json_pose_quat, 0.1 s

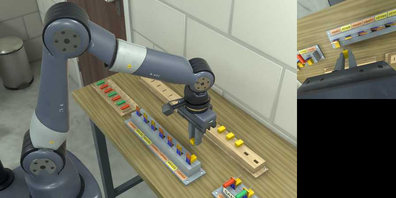R 427 -207 94, 1 0 -100, 8 100 0, 14. Base. Camera -112 -703 827, 47 62 -62, 77 -63 -4
{"arm": {"position": [0.427, -0.207, 0.094], "rotation": [0.003, 0.039, 0.999, -0.002], "gripper": 0.014}, "base": [0.000, 0.000, 0.000]}

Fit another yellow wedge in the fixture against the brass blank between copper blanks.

{"arm": {"position": [0.406, -0.189, 0.091], "rotation": [0.001, 0.042, 0.999, 0.001], "gripper": 0.000}}
